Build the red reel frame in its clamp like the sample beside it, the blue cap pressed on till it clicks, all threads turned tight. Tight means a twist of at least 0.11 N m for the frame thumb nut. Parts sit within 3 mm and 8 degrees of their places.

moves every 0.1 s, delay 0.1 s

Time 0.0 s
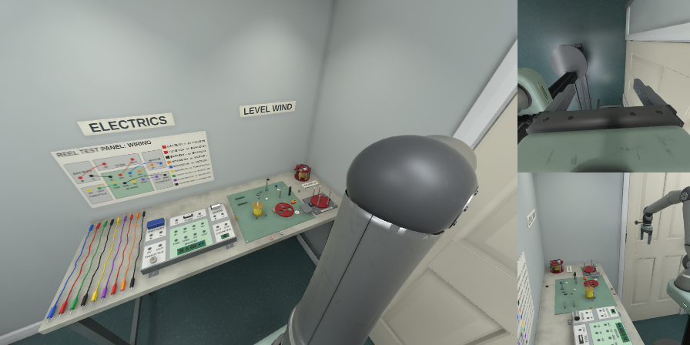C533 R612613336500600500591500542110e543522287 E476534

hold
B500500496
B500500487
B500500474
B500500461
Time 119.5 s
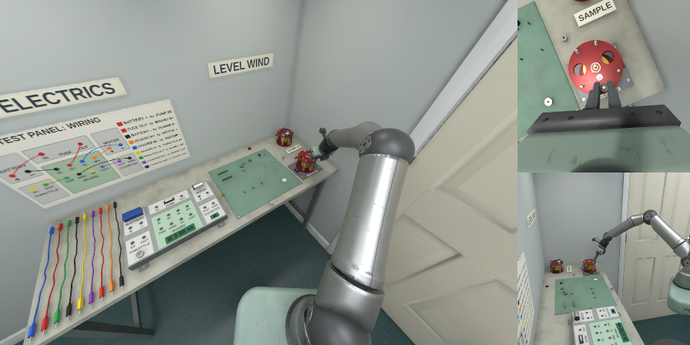C545 R580651433488588546597500526013e576555329 E502545

hold
hold
R500500500500500500510
R500500500500500500507
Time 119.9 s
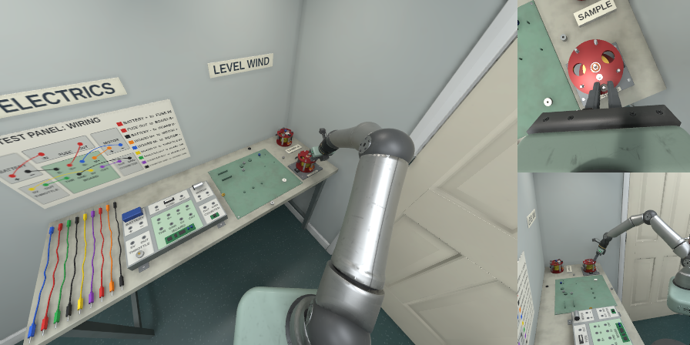C545 R580652433488588545597500526013e576555329 E502545

hold
hold
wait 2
R500491500
R496483500
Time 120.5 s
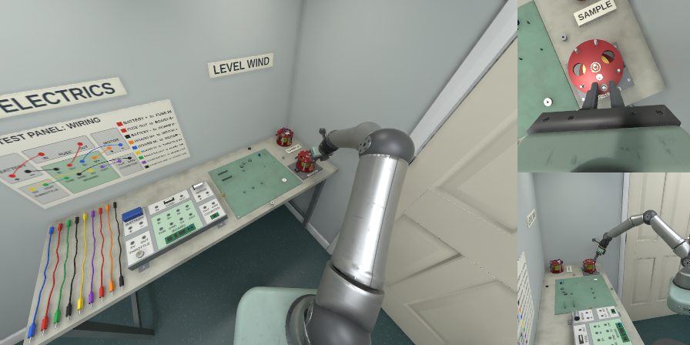C545 R580652433488588545597500526020e576555329 E502545

R480486500498496498500
R461495501496492496500
R450502502496491496500
R448505501496490496510
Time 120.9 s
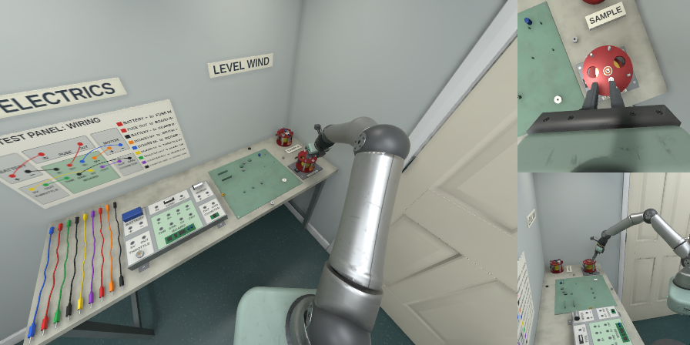C545 R571647433488590542595498532020e570552329 E502545

R448508500495490496500
R447509500495490496500
R446509500495489496500
R448509501495489497500
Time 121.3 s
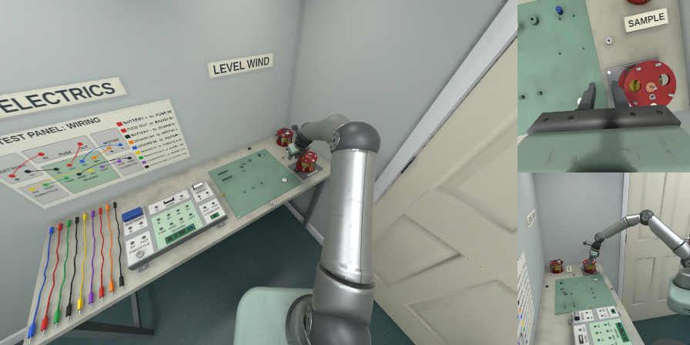C545 R548650433488593534589495546030e558553333 E502545

R447510500495490497500
R447510500496490497500
R447510500496489498500
R448510500495489498500
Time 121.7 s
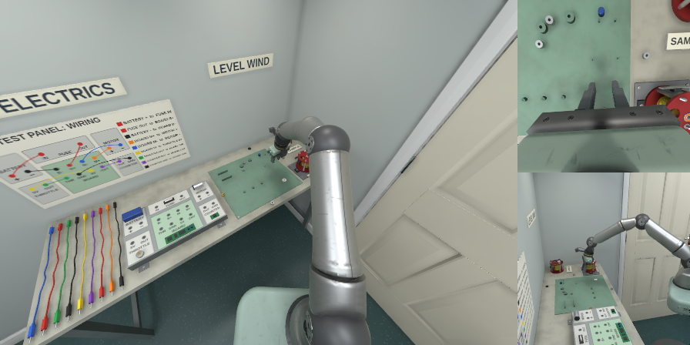C545 R522655433488596524578494562030e543561339 E502545

R448510500495489498500
R447510500496489498500
R449511500496489498500
R452512500496490499500
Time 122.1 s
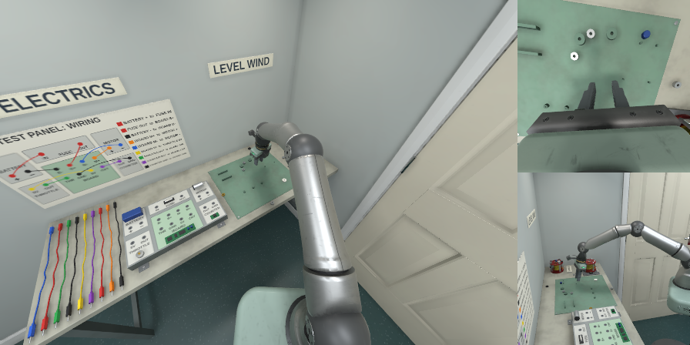C545 R502659433487598516568497573030e534569343 E502545

R460513500497492500500
R470513500498494500500
R484513500499496500500
R495512500
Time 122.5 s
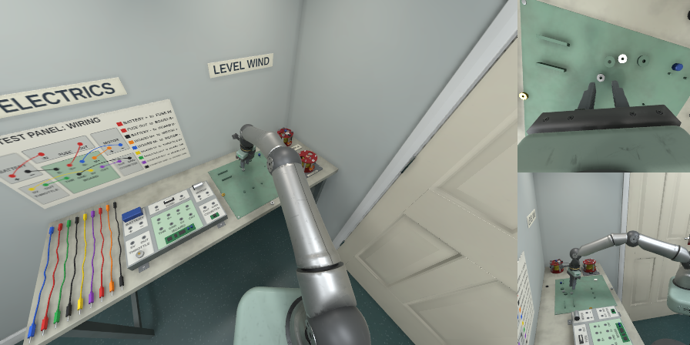C545 R483665433487599509558500582030e523583346 E502545

R500507500500500500500
hold
hold
hold
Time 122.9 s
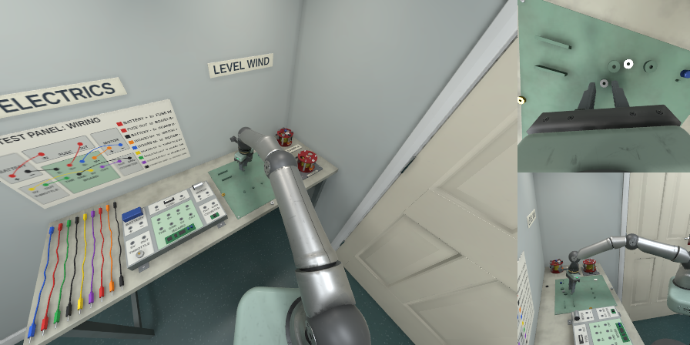C545 R482667433487599509557500582030e522585347 E502545

R501507500
R500515500
R500516500
R500512500
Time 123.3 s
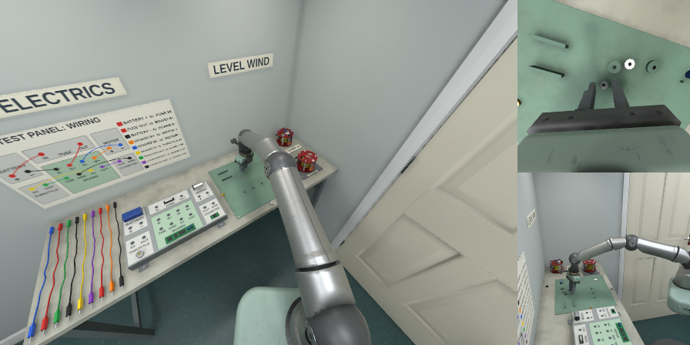C545 R483672433487599509557500582030e522586347 E502545

hold
hold
R500500500500500500470
hold
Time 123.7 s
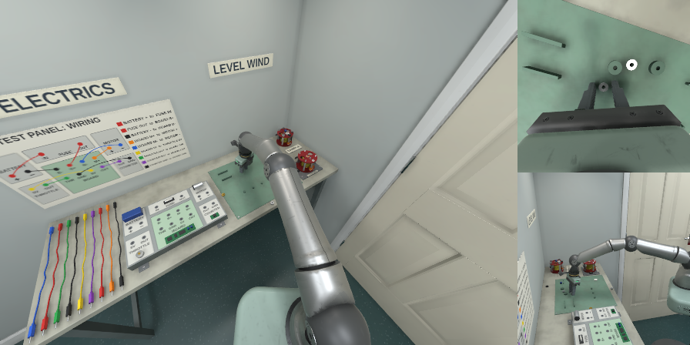C545 R483674433487599509557500582029e522588347 E502545

hold
hold
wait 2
R500492500
R502483500
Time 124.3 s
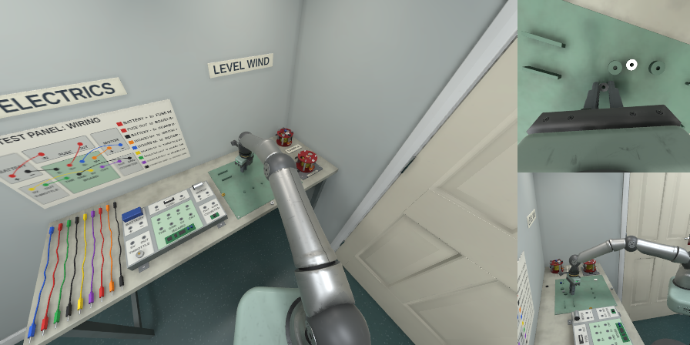C545 R483673433487599509557500582016e522587347 E502545

R515478500500498500500
R530478499500495500500
R541479499499493500500
R545481498499492500500
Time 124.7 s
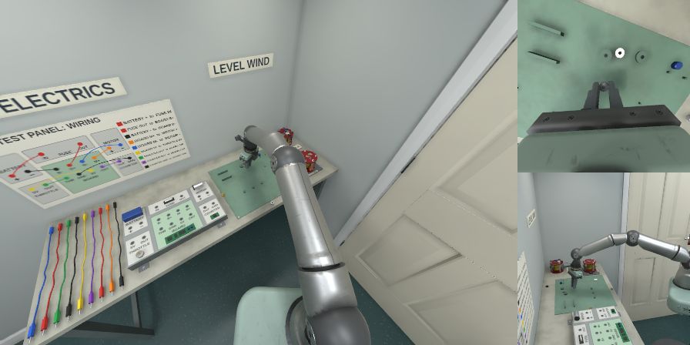C545 R492664433487599509553500585016e527580346 E502545

R547484499500492500500
R548484498500492500500
R548485498500492500500
R548486499500491499500
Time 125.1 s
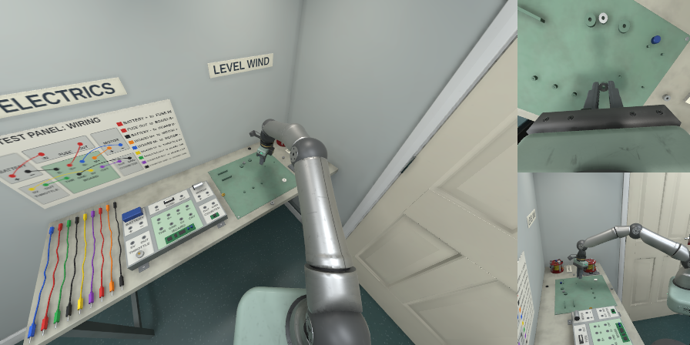C545 R512657432486599507542500591016e540572345 E502545

R549486499499491499500
R548486499500492500500
R548487498500492500500
R549488498500492500500
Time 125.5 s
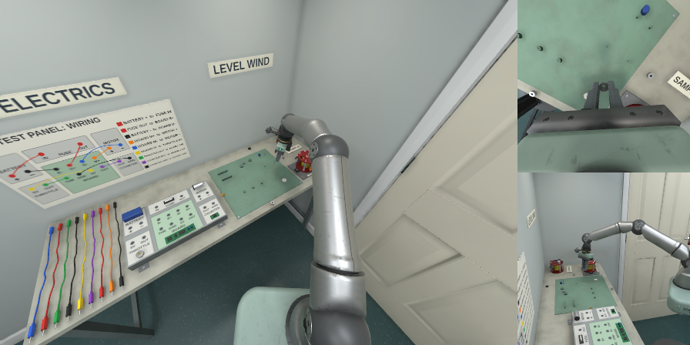C545 R534650432485599505530500595016e552568343 E502545

R549488499500492500500
R549488499500492500500
R547490499500492500500
R544492499500492500500
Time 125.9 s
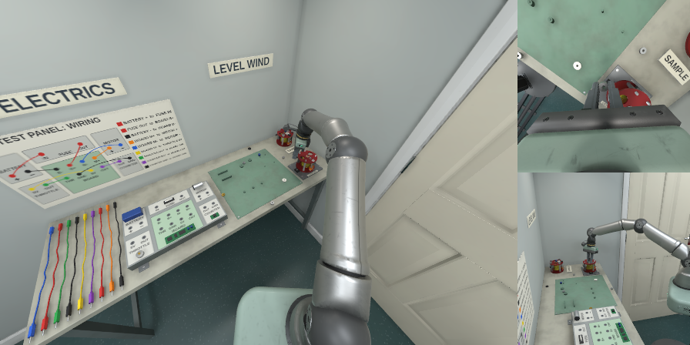C545 R556645431485599503518500598016e563568341 E502545

R536497499500494500500
R527502499500496500500
R514507499
R504510500500499500500
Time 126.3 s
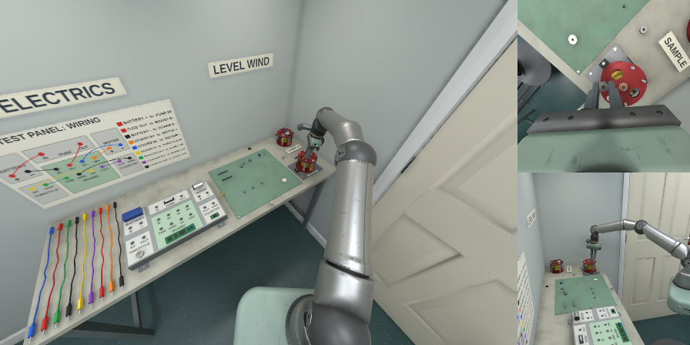C545 R570645431484599502510500600016e571572341 E502545

R499507500
hold
hold
hold
R500504501
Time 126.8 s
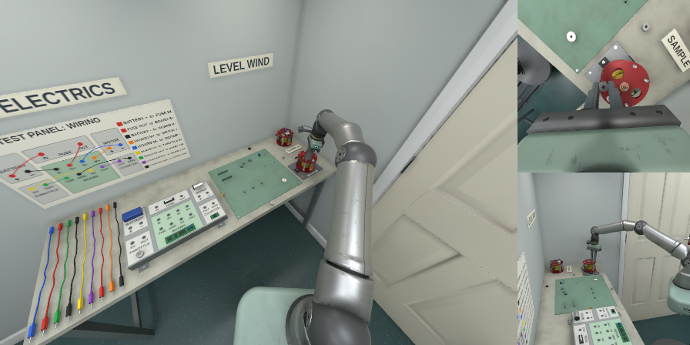C545 R570647431484599502509500600016e571573341 E502545

R500508501
R500509501
R500508500
R500507500
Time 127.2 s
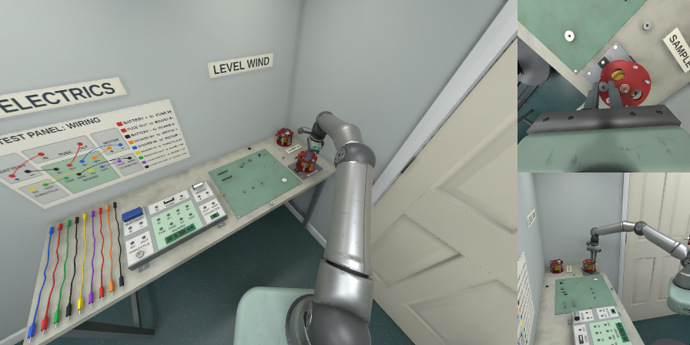C545 R570650431484599502509500600016e571574342 E502545

R500506500
hold
hold
R500501500500514500500
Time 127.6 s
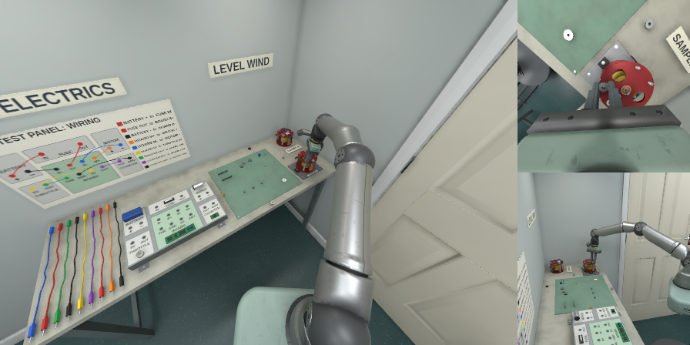C545 R570652431484599501509500600016e572575342 E502545

R500501500500530500500
R500501500500542500500
R500501500500549500500
R500501500500552500500
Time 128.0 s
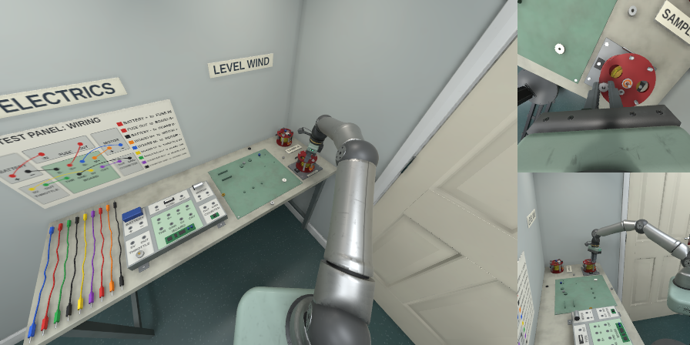C545 R570652431486599508547500588015e570569340 E502545

R500501500499552500500
R500501500499552500500
R500501500500552500500
R500501500500553500500
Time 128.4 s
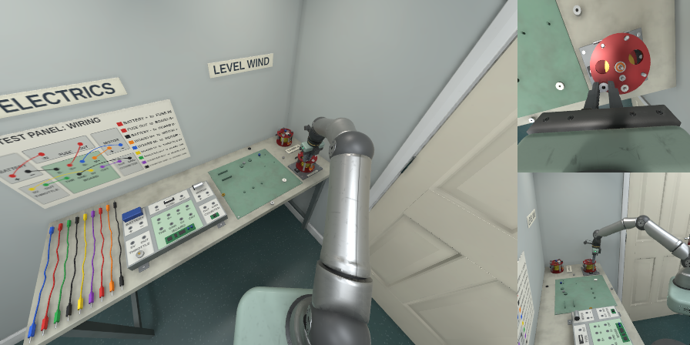C545 R570652431497599516598500519015e559561338 E502545

R500501500500553500500
R500501500500552500500
R500501500500552501500
R500501500500553501500
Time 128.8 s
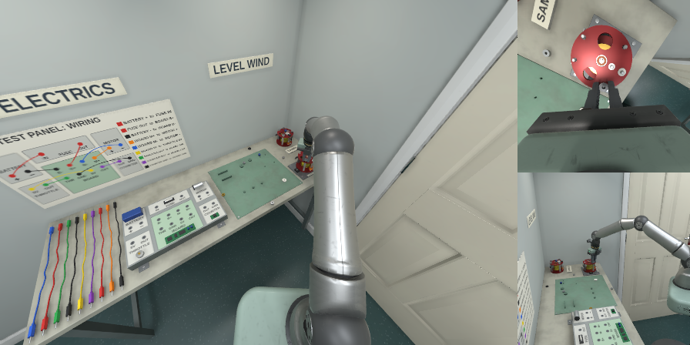C545 R570652431509599513582500443015e548563340 E502545

R500501500500553500500
R500501500500552500500
R500501500500552500500
R500501500500553500500
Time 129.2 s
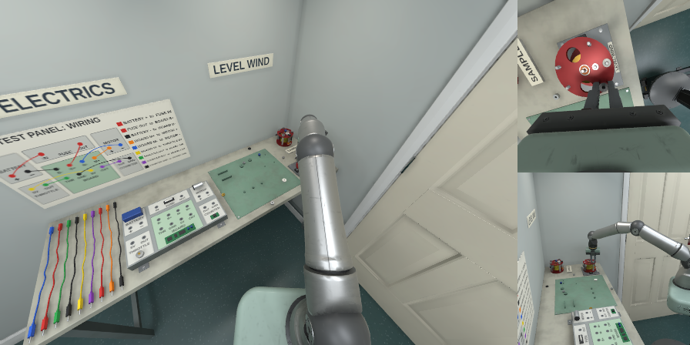C545 R570652431515599504526500403015e543569343 E502545

R500501500500553500500
R500500500500552500500
R500501500500551500500
R500501500500545500500
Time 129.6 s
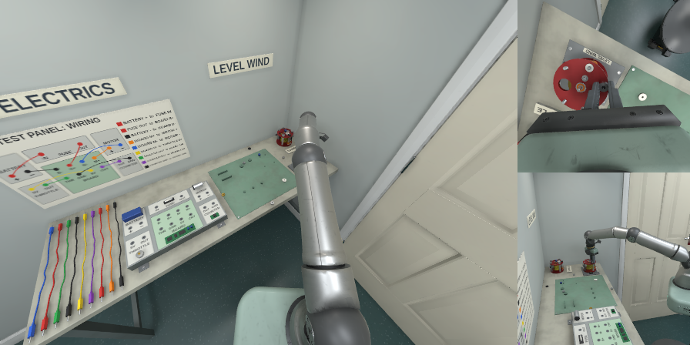C545 R570652431513599490440500420015e545584349 E502545

R500501500500535500500
R500501500500520500500
R500500500500504500510
R500500500501486500508
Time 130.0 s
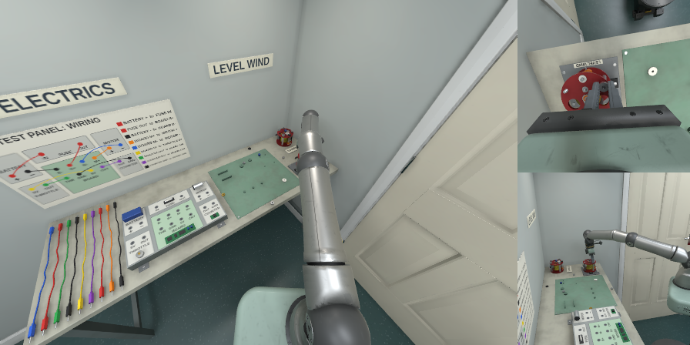C545 R570652431508599486412500452015e548589351 E502545

R500499500501470501500
R500498500501457501500
R501500500501449501500
R500500500501445502500
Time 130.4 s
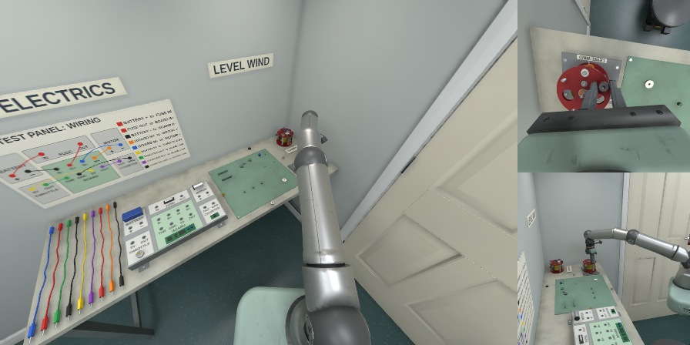C545 R570652431512599492447500415023e543578347 E502545

R500500500500444502500
R501500500500445502500
R500500500500445502500
R500499500499445501500
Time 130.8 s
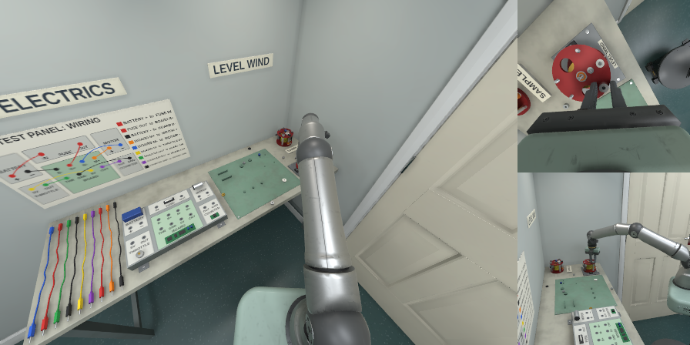C545 R570652431510599503528500404023e546569343 E502545

R500500500499445501500
R500500500499445502500
R500500500498445501500
R500500500498445500500
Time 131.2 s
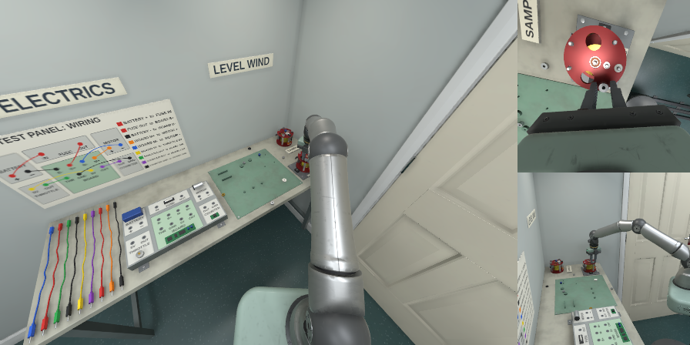C545 R570652431504600508585500448023e552566342 E502545

R500501500498445500500
R501500500498445500500
R500501500498445500500
R500500500498445499500
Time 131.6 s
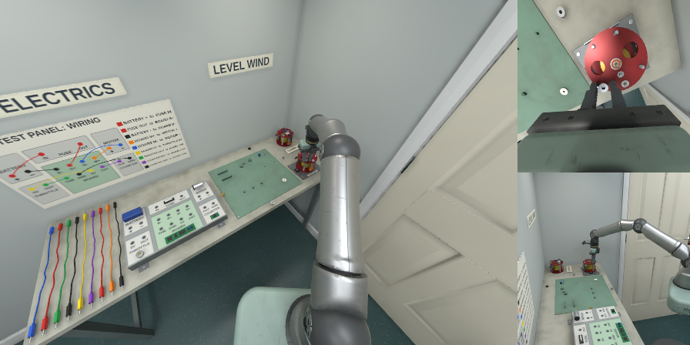C545 R570652431499600506596500528023e559567342 E502545

R500500500499445499500
R500500500499445499500
R500500500499445498500
R500501500500445498500
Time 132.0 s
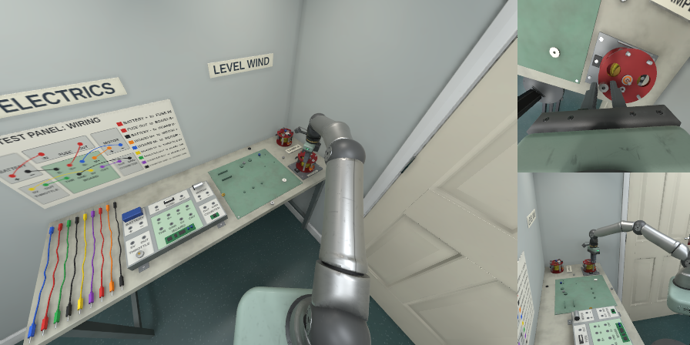C545 R570652431497600501533500594023e565572343 E502545

R500500500500446498500
R500500500500453498500
R500500500500463499500
R500501500500479500500
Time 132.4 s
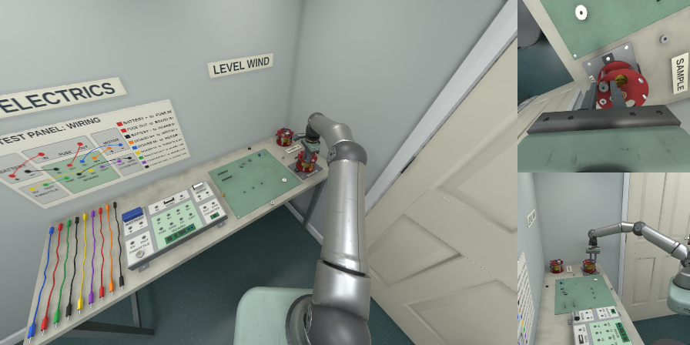C545 R570652431500600500466500594023e566574343 E502545

hold
hold
hold
R500500500500515500477
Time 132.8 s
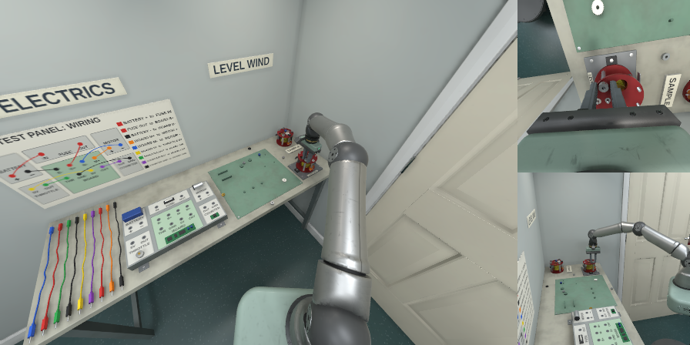C545 R570652431500600500449500586023e567574343 E502545

R500500500500531500500
R500500500500544500500
R500500500500552500500
R500500500500554500500
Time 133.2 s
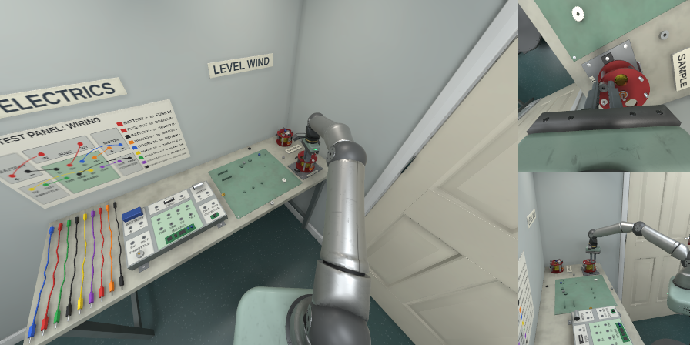C545 R570652431500600500499500600015e565573343 E502545

R499500500500555500500
R500500500500555500500
R500500501500555500500
R500500501500555500500
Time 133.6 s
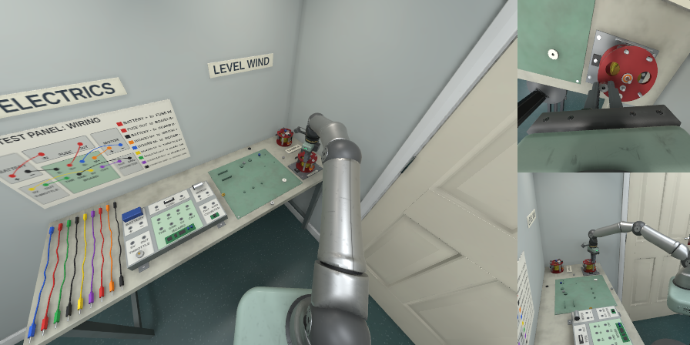C545 R570652431499600500566500575015e562572343 E502545

R500500501500555500500
R500500501500555500500
R500500501500555500500
R500500501500555500500
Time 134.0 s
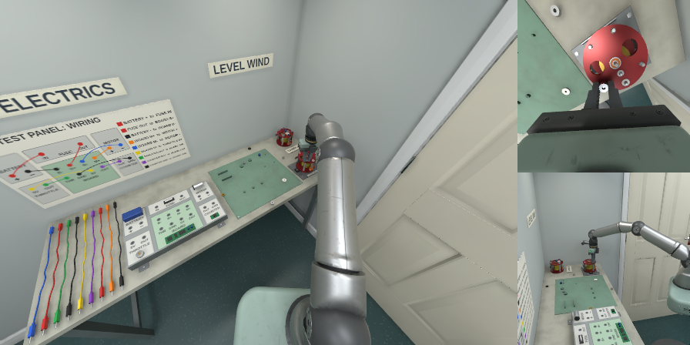C545 R570652431500600500600500501015e558571344 E502545

R500500501500555500500
R501500501500555500500
R501500501500555500500
R501500501500555500500
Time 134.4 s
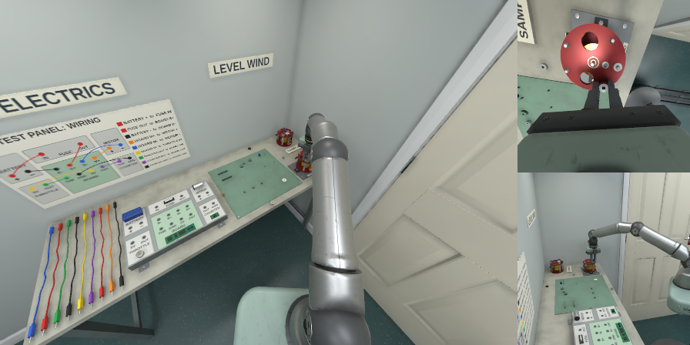C545 R570652431500600500568500427015e554572344 E502545

R501500501500555500500
R501500500500555500500
R501500500500555500500
R501500500499556500500
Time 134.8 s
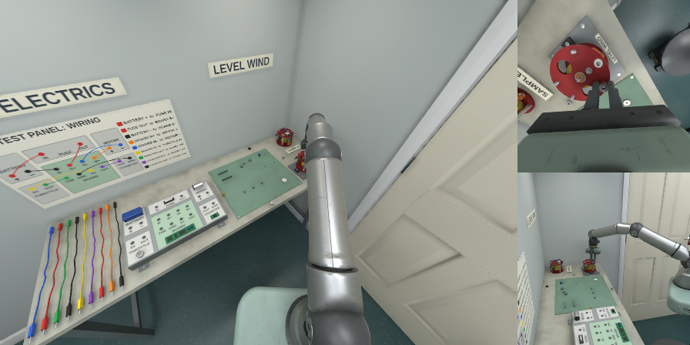C545 R570652431499600500481500402015e549573345 E502545

R501500500499554500500
R501500500500547499500
R501500500500537499500
R501500500500521500500
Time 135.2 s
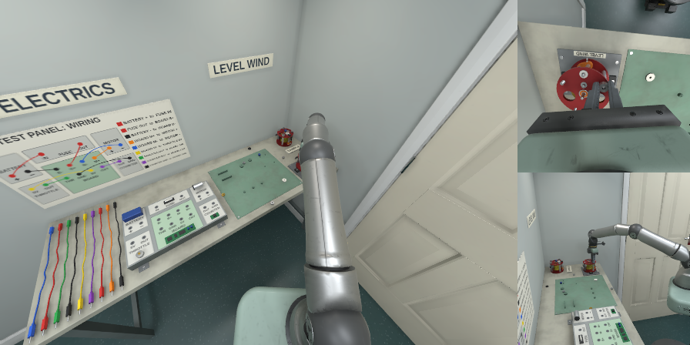C545 R570652431500600500423500437015e546574346 E502545

R501500500500505500510
R501500500500486500508
R500500500500469500500
R499500500500457500500
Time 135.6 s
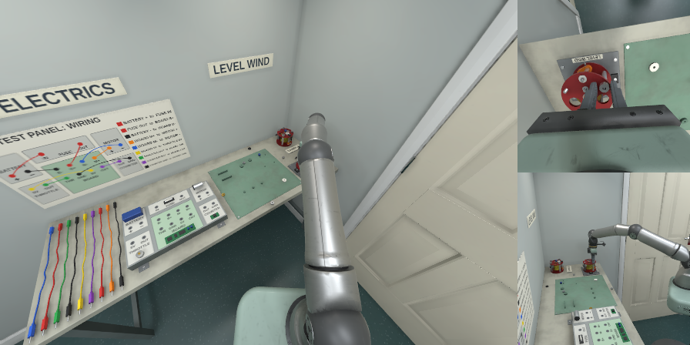C545 R570652431500600500417500444023e546574346 E502545

R499500499500449500500
R500500500500445500500
R500500500500445500500
R500500500500445500500
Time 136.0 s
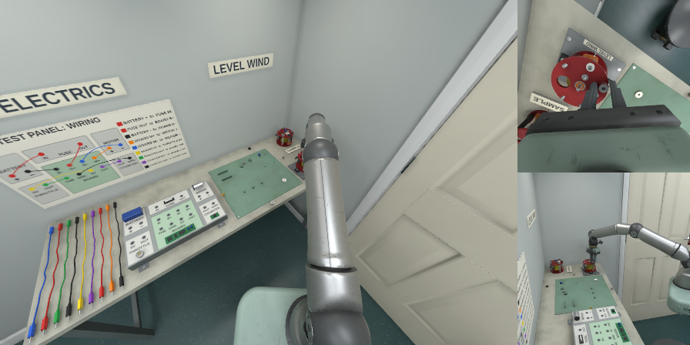C545 R570652431500600500486500401023e550573345 E502545

R500500500500445500500
R500500500500445500500
R500500500500445500500
R500499500500445500500
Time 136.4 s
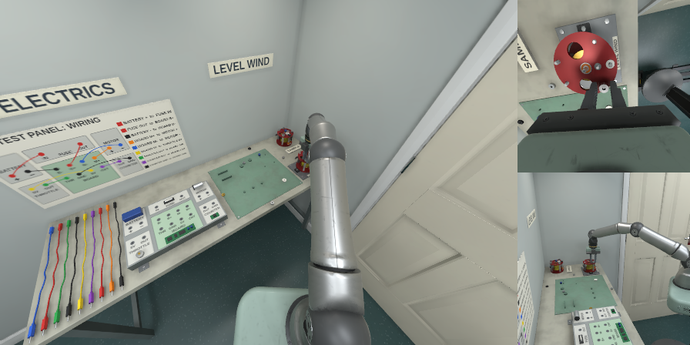C545 R570652431500600500556500417023e553572345 E502545

R500500500500445500500
R500500500500445500500
R500500500500445500500
R500500500500445500500
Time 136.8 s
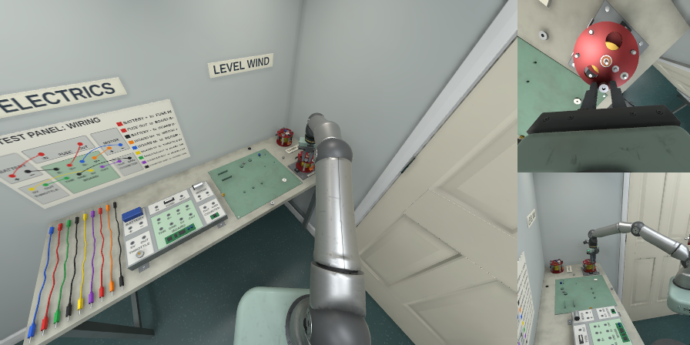C545 R570652431500600500599500487023e557572344 E502545

R500501500500445500500
R500501500500445500500
R500500500500445500500
R500499500500445500500
